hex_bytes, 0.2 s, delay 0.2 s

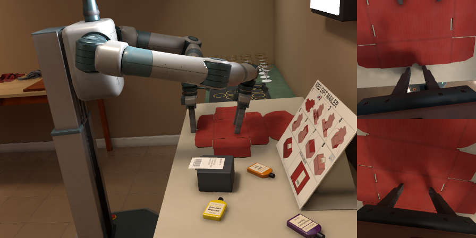R 201 614 1441, -24 97 3, -12 0 -99, 88. L 4 619 1487, -1 100 0, -4 0 -100, 40. Base. Camera 632, -4 36 93, 99 11 0

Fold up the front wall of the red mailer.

7FE7FC80080080080050080B7F67DB7467FC83AAF5800800800
